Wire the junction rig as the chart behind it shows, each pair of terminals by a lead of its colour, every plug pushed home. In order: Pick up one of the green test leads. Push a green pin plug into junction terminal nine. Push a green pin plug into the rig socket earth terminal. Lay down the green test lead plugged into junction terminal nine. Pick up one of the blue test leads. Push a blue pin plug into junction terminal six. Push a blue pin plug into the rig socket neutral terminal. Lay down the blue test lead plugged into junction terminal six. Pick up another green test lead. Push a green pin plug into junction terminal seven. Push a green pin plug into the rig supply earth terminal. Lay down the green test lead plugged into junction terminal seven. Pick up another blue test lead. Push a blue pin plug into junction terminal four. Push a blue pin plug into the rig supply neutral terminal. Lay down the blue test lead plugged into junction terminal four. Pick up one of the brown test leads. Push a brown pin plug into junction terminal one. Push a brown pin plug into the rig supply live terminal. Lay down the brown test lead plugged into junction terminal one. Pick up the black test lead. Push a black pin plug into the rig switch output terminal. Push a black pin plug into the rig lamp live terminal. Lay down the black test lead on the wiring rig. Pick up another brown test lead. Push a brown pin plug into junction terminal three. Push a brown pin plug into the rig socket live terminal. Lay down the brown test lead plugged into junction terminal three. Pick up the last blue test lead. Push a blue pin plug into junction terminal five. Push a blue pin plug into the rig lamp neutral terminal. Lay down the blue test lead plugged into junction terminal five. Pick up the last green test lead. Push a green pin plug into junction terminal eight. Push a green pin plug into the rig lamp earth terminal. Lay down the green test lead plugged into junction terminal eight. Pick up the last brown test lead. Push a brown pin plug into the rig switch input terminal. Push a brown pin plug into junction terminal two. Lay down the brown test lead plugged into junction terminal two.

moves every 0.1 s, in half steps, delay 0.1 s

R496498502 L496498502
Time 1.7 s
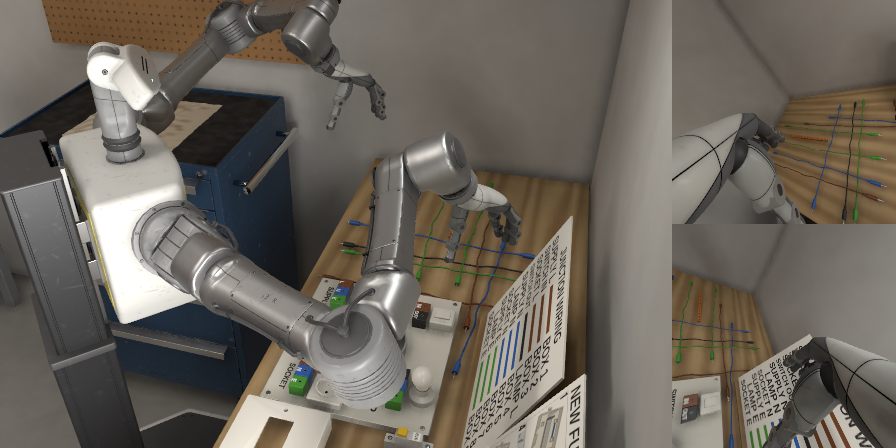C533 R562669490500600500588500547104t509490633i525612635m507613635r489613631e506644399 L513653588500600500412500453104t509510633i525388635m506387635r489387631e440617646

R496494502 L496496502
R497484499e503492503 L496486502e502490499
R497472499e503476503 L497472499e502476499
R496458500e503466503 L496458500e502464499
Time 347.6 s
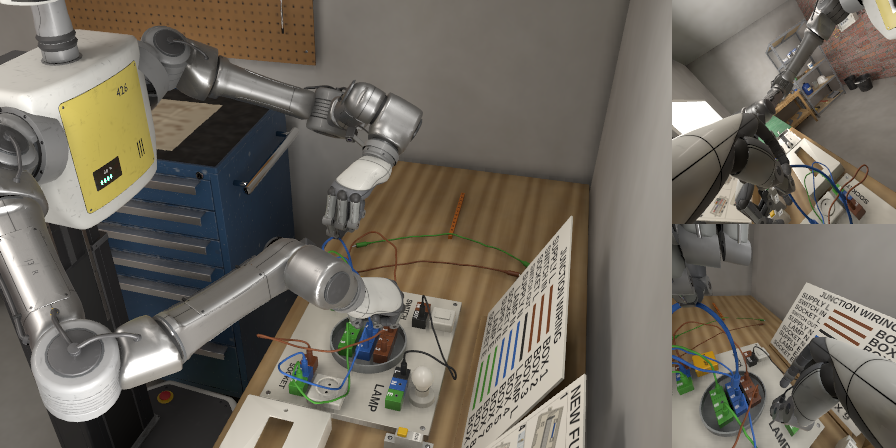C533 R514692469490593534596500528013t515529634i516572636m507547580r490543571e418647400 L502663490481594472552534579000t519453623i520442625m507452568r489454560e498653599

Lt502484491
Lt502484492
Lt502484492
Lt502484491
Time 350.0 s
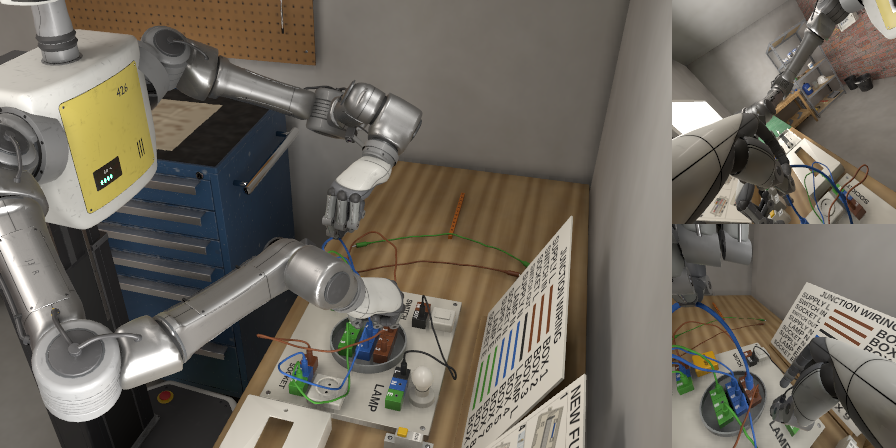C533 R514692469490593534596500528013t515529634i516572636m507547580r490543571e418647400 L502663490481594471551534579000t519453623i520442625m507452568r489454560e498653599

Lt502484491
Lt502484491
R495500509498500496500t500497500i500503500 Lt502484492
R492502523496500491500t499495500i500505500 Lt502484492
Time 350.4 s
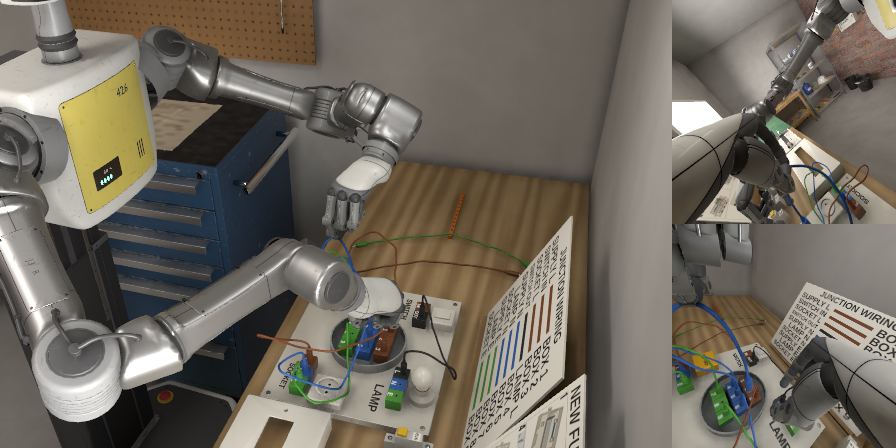C533 R514692469491594534596499528014t515529634i516572636m507547580r490543571e417648400 L502663490481594471551534579000t519453623i520442625m507452568r489454560e498653599

R487502540496498486500 Lt502484491
R481500558496498484500 Lt502484491
R480500556496500486500 Lt502484491
R486500543 Lt502484492
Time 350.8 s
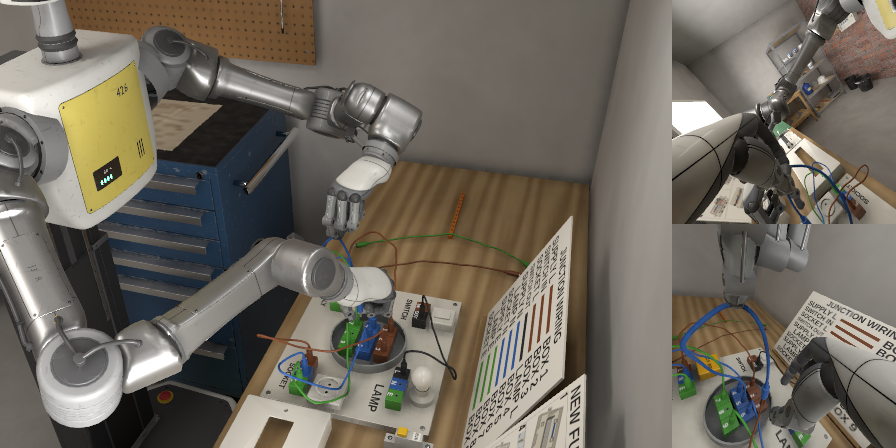C533 R512693479500595531595491529021t514525634i516577636m507547580r490543571e416654403 L502663490481594471551534579000t519453623i520442625m507452568r489454560e498653599

R492500523499500498500 Lt502484492
R496500510 Lt502484491
Lt502484491
Lt502484491
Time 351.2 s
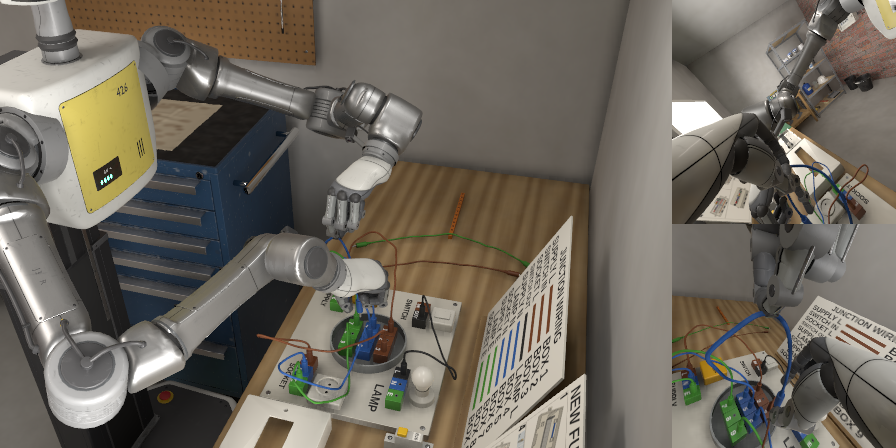C533 R511693482500595530595490529021t514525634i516577636m507547580r490543571e417656404 L502663490481594471551534579000t519453623i520442625m507452568r489454560e498653599

Lt502484492
R496496500499500503500t501506500i500496500 Lt502484492
R490494498499500507500t501507500i500495500 Lt502484491
R490494498499500509500t501507500i500495500 Lt502484491
Rt501505500i500494500 Lt502484491
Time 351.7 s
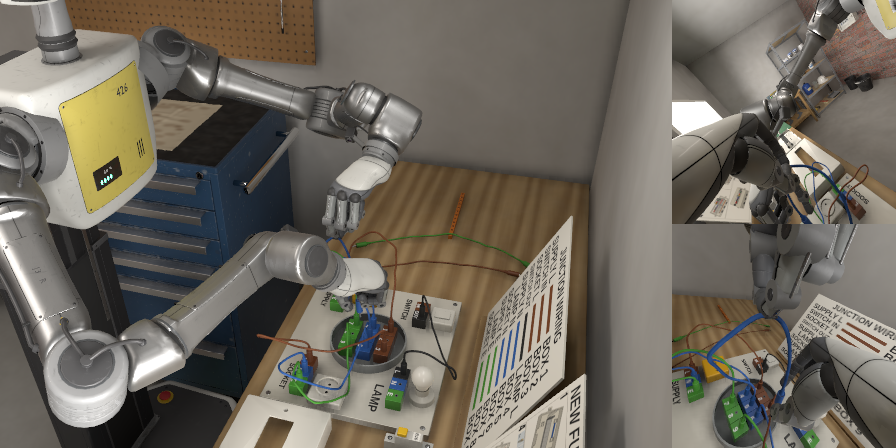C533 R510693482497595530596494529012t515531634i517572636m507547580r490543571e418654403 L502663490481594471551534579000t519453623i520442625m507452568r489454560e498653599

Rt501504500i500494500 Lt502484492
Rt501504500i500494500 Lt502484492
Rt501504500i501494500 Lt502484491
Rt501504500i501494500 Lt502484491
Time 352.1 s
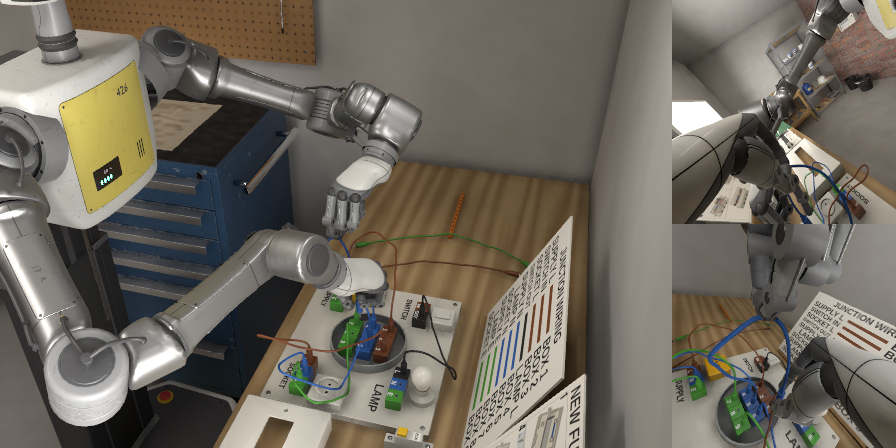C533 R509693481496595530596495529003t516536634i517565636m507547580r490543571e418654403 L502663490481594471551534579000t519453623i520442625m507452568r489454560e498653599

Rt501504500i501494500 Lt502484491
Rt500501499i500498499 Lt502484492
Rt501515495i502485494m500500499r500500499 Lt502484492
Rt503529487i505472486m500500496r500500497 Lt502484491
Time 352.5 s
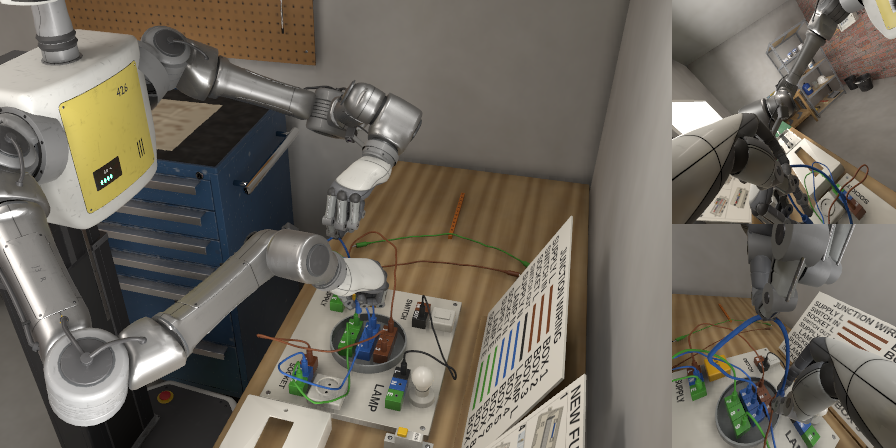C533 R509693481496595530596495529000t516538634i517561635m507547580r490543571e418654403 L502663490481594471551534579000t519453623i520442625m507452568r489454560e498653599

Rt505538481i508464480r500500497 Lt502484491
Rt504537482m500500497r500500497 Lt502484491
Rt504533484i507467482m500500497r500500497 Lt502484492
Rt502525489i505474488m500500497r500500497 Lt502484492
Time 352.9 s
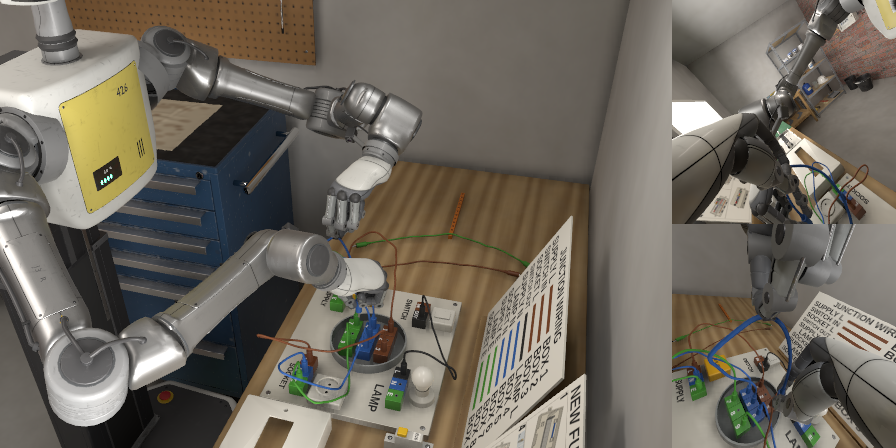C533 R509693481496595530596495529000t517540634i517561635m507547575r490543567e418654403 L502663490481594471551534579000t519453623i520442625m507452568r489454560e498653599

Rt501517494i503482493m500500497r500500497 Lt502484491
R499498498500504500500t501516494i503483493m500500497r500501497 L503500501t502484491
R504500494500512500500t501516495m500500497r500501497 L510506498t502484491
R509500490502522499500t501516494m500500497r500501497 L522512495t502484492
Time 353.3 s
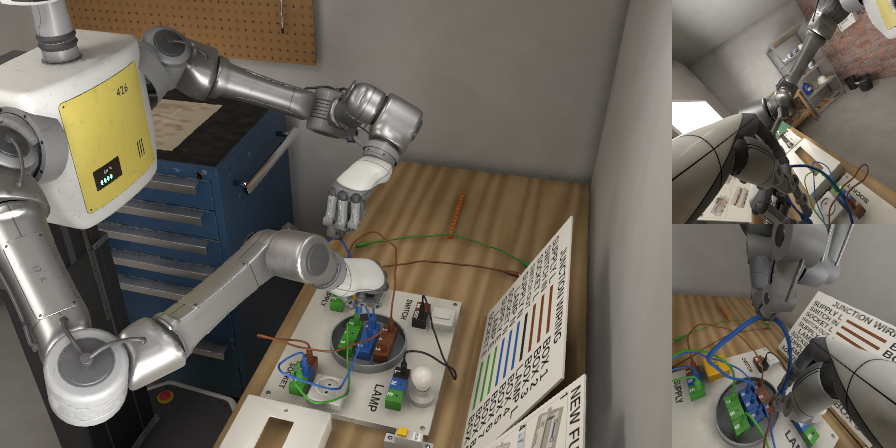C533 R510693481497595530597495525000t517539634i517561635m507547571r490544563e417655404 L503663490481594471551535578000t519453623i520442625m507452568r489454560e498653599

R513500486502530499500t501516494m500500497 L531518491t502484492
R516500482502536499500t501517494m500501497r499501498 L537520491t502484491
R517502480500538500500t501519493i503481492r499502499 L539520490t502484491
R516502482500538500500t502523491i504478490 L539522490t502484491
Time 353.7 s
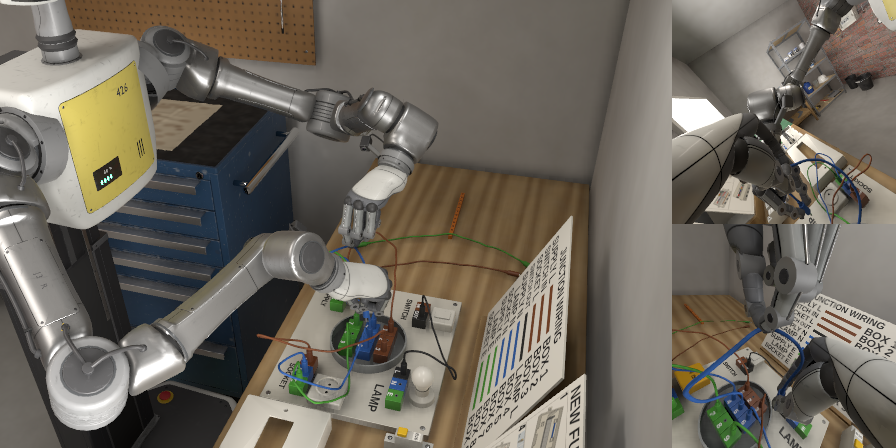C533 R514693477504595531600495502000t517539634i517561635m507548568r489546560e416661406 L511668488480594471551535578000t519453623i520442625m507452568r489454560e498654595

R516500482501538497500t502526489i505474488e505524522 L539522490t502484492
R516500482501540497500t503530487i506471485 L539522490t502484492
R516502482500538500500t503533484i505468482 L539520490t502484491
R516502482500538500500t504536482i507465480 L539522490t502484491
